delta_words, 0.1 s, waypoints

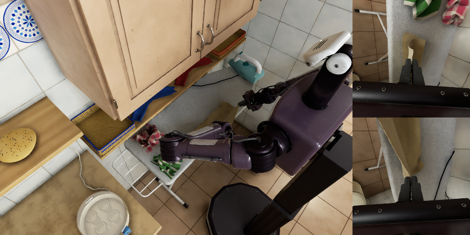R 363 1142 913, -46 80 39, -58 -60 55, 2. L 135 1143 663, -42 80 43, -59 -60 54, 2. Base. Camera 2140, -1 81 58, 100 2 0

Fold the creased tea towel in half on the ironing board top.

R up 13 tipnear 3 ccw 1 tipright 2 close 2 L left 1 up 13 tipnear 2 tipright 3 close 2 B500500500
